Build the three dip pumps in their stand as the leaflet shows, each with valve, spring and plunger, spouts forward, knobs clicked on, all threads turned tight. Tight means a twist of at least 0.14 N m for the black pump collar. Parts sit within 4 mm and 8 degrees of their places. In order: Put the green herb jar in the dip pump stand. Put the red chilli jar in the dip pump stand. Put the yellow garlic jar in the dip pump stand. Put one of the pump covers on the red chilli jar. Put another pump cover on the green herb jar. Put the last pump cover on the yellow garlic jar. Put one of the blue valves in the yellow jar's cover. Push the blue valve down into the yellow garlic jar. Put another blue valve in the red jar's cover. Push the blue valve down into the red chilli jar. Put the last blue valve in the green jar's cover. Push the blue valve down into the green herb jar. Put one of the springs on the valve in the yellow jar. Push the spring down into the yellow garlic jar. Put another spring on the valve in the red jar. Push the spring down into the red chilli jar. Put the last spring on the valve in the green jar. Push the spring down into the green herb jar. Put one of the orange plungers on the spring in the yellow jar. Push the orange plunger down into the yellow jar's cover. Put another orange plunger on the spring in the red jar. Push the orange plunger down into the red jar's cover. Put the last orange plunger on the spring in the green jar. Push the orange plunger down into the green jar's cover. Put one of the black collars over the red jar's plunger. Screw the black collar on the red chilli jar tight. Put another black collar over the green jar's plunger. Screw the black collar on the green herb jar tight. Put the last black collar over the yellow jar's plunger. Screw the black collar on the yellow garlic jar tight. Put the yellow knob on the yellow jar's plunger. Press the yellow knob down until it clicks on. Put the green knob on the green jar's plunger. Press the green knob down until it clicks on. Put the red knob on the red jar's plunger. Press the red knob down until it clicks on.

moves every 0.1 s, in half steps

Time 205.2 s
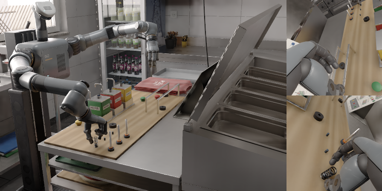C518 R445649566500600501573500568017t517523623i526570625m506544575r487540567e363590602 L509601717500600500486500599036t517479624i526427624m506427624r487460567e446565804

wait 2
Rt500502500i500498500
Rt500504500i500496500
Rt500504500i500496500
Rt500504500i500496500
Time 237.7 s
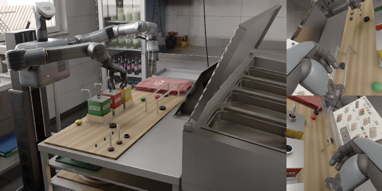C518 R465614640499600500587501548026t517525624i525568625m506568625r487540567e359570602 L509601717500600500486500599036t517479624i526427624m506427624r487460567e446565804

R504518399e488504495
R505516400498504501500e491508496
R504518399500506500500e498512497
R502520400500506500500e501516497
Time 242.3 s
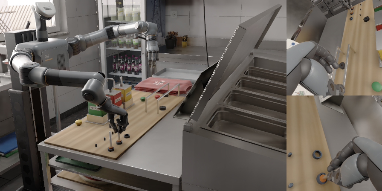C518 R468642574500600500592500539000t517538624i524553625m506554625r487540562e371586605 L509601717500600500486500599036t517479624i526427624m506427624r487460567e446565804

R500498500
R500486500
R499470503r500501498
R497454518499500503500
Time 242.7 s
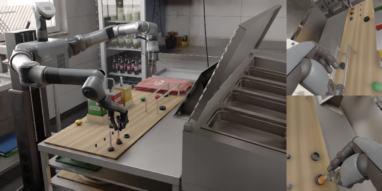C518 R468638575499600500592501539000t517538624i524553625m506554625r487541559e370584605 L509601717500600500486500599036t517479624i526427624m506427624r487460567e446565804

R495444540500500504500
R492442567501500506500r500501499
R490446587502500508500e463462487
R488450595502500508500e465462490
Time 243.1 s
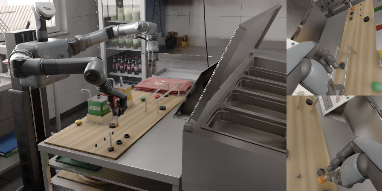C518 R466626590494600500592505539000t517538624i524553625m506554625r487542558e363577602 L509601717500600500486500599036t517479624i526427624m506427624r487460567e446565804

R489452597502500508500e478466494
R490456598503498510500
R489460601503498510500
R487464602503500510500
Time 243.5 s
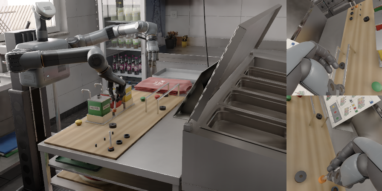C518 R463617612488599502591511539000t517538624i524553625m506554625r487542558e359571601 L509601717500600500486500599036t517479624i526427624m506427624r487460567e446565804

R487466602503500510500
R488468604503500510500e504476507
R488470604502500508500
R490470603504498507500
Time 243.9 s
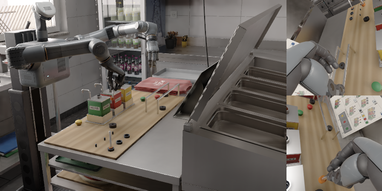C518 R460611634482598503591516539000t517538624i524553625m506554625r487542558e360566603 L509601717500600500486500599036t517479624i526427624m506427624r487460567e446565804

R488470604505498509500
R487468602503500510500
R487468602502500508500e532476519
R488472599502500508500e533476521
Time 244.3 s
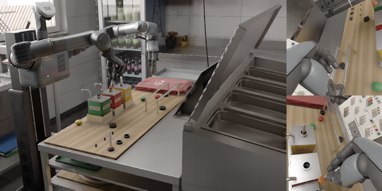C518 R458604656476597505589521540000t517538624i524553625m506554625r487542558e366562606 L509601717500600500486500599036t517479624i526427624m506427624r487460567e446565804

R488480592502500508500e533482521
R494502561501500506500
R497524527
R499522505
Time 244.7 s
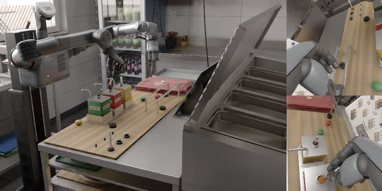C518 R456606668472596505589524540000t517538624i524553625m506554625r487542558e371561609 L509601718500600500486500599036t517479624i526427624m506427624r487460567e446565804

R499508498
hold
hold
R500500500502500499500
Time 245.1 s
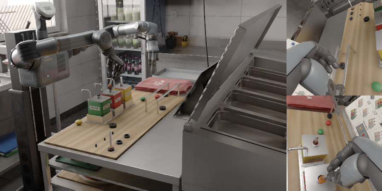C518 R456606667472596506589523540000t517538624i524553625m506554625r487542558e371561609 L509601718500600500486500599036t517479624i526427624m506427624r487460567e446565804

R500502500501500495500
R496506500502500492500
R494506501501500490500
R496506500501500490500
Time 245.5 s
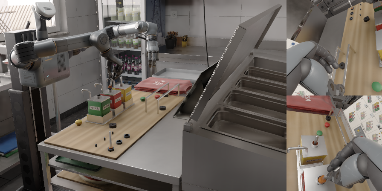C518 R456607668478597507590517540000t517538624i524553625m506554625r487542558e368562607 L509601717500600500486500599036t517479624i526427624m506427624r487460567e446565804

R498508501500500493500
R500510500
R500508500
R500504500
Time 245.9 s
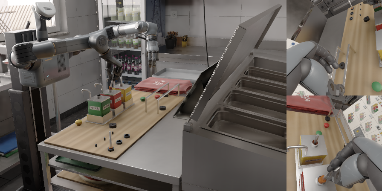C518 R456609668480598507590515540000t517538624i524553625m506554625r487542558e367563606 L509601717500600500486500599036t517479624i526427624m506427624r487460567e446565804

R502502499
R503502501
R503502501
hold
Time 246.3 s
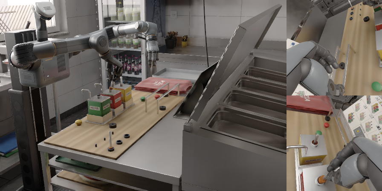C518 R456610668480598507590515540000t517538624i524553625m506554625r487542558e367563606 L509601717500600500486500599036t517479624i526427624m506427624r487460567e446565804

R500500500501500497500
R496502500499500494500
R489502502497500488500
R488502503496500484500
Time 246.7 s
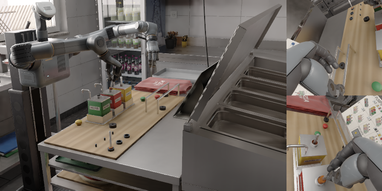C518 R455610668487599506591510540000t517538624i524553625m506554625r487542558e365564605 L509601717500600500486500599036t517479624i526427624m506427624r487460567e446565804

R486502503496502484500
R486504503496500484500
R488506503497500486500
R491506501498500489500
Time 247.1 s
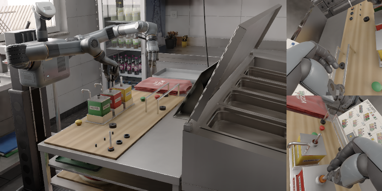C518 R453611668498600503592501539000t517538624i524553625m506554625r487542558e359564603 L509601717500600500486500599036t517479624i526427624m506427624r487460567e446565804

R494508501499500494500
R496510500500500496500
R498508501
R500504500500500500500
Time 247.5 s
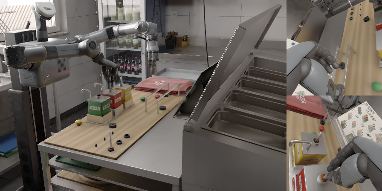C518 R452613668501600503592498540000t517538624i524553625m506554625r487542558e358565602 L509601717500600500486500599036t517479624i526427624m506427624r487460567e446565804

hold
hold
Ri500496498
Rt500504499i500500499m500500499r500500501
Rt500493500i501511501m500509500r500499505
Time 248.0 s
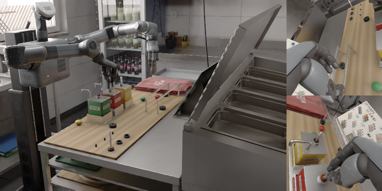C518 R452613668500600502592499540000t517538624i524553625m506554625r487542558e358565602 L509601717500600500486500599036t517479624i526427624m506427624r487460567e446565804

Rt500484500i502517501m500517500
Rt500482500i502518500m500517500r500499506
Ri501512499r500499505
Rt500494500
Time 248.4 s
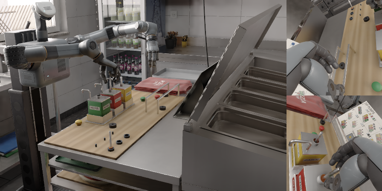C518 R453613668501600502592499540033t517522624i526571625m506572625r487540565e358565602 L509601717500600500486500599036t517479624i526427624m506427624r487460567e446565804

Rr500500502
hold
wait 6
R500490500
R500478500
